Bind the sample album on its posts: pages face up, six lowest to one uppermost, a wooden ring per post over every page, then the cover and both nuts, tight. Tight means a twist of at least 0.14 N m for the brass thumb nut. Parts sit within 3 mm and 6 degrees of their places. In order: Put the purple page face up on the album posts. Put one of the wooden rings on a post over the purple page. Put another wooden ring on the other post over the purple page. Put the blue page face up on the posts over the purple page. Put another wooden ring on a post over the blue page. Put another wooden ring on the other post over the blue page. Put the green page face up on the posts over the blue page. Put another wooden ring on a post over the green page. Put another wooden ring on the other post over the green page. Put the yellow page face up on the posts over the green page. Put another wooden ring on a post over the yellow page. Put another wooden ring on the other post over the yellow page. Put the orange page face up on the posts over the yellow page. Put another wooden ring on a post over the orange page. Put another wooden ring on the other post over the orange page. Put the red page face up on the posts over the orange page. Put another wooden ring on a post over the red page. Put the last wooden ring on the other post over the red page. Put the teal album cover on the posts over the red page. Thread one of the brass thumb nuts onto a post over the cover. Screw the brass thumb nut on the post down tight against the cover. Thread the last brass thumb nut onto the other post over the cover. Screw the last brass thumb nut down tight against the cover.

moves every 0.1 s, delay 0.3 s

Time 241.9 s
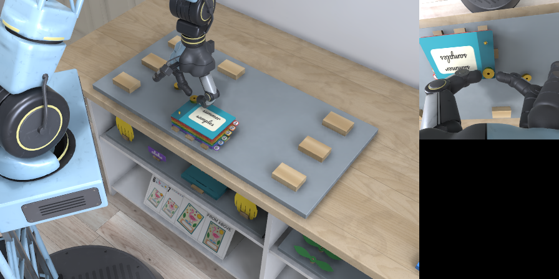C547 R484728504499600496425502566027t500474658i530624657m500524660r470625657e457554466

R499500499500442504500t500502500m500498500
R499500499500443503500t500505500m500494500
R500500498500445503500
R500500498500453503500t500504500m500494500
R500500499500464503500t500499500m500494500
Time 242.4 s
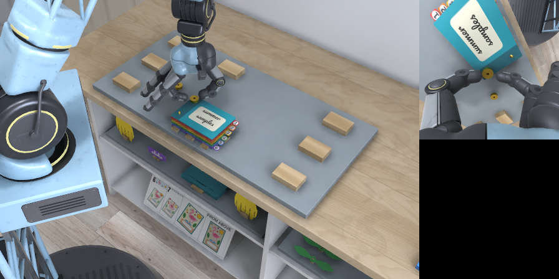C547 R483728503498600493405496468027t500474658i530624657m500524660r470625657e468555459

R499500499500480502500m500494500
Rt500500499m500499499
Rt500503498i500497502m500497497r500497503
Ri500493506r500493506
Rt500504499i500493506m500496498r500493506
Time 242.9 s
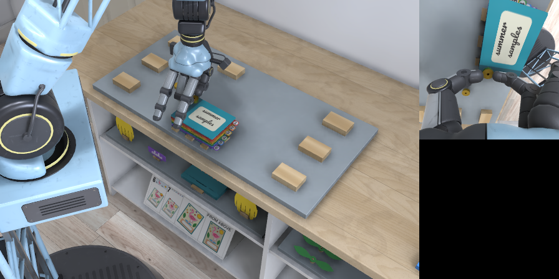C547 R484728503499600492452492413017t500476658i530624657m500516661r470625657e475557452

R500500500i500492506r500492506
R500500500500504499500i500492506r500492506
R500500500500509499500i500492506m500495498r500492506
R499500500500519499500i500492505r500492505
R500501500500530498500
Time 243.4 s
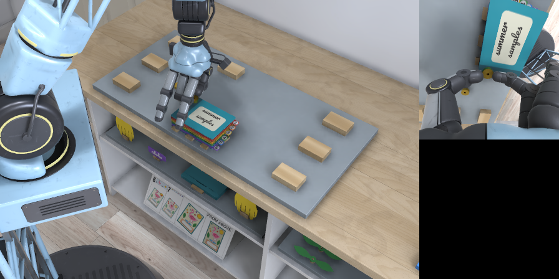C547 R483728503499600492452493413017t500477658i530617663m500517660r470618663e475558452

R500501500500543497500e484495514
R500500501500552497500i500498501r500498501
R500500501500557497500
R501501502500559497500
R501501502500560496500e478496519
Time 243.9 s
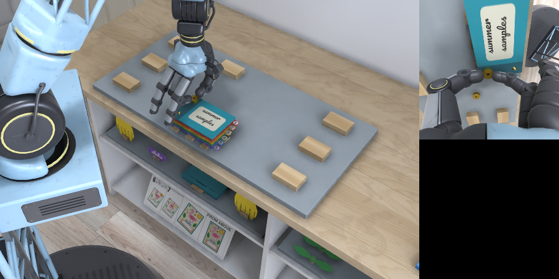C547 R483728503499600493420495440016t500477658i530606670m500516660r470607670e471556456

R502500501500561496500
R502501501500561496500
R502501500500560496500
R502501499500560496500
R502501499500560496500e477500520
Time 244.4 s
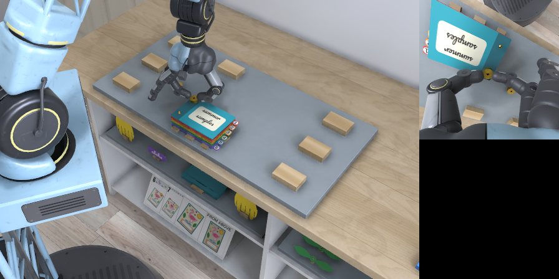C547 R483728504498600496409500541015t500477658i530606671m500516660r470606670e461554464

R502500498500560497500
R502500498500560496500
R501501498500561496500
R501501498500561496500
R500501498500559497500e473505523
